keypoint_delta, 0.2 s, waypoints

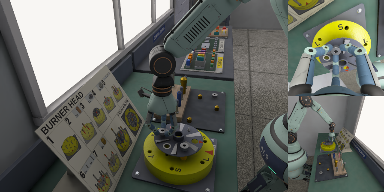R 38 483 579, 0 100 0, 95 0 32, 22, tips 0 -19 146, 16 9 146, -17 9 145. Base. Camera 1448, -3 51 86, 100 5 0

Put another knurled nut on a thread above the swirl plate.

R500500500496500498504500502t500497500i503501500m497501500 B500499500
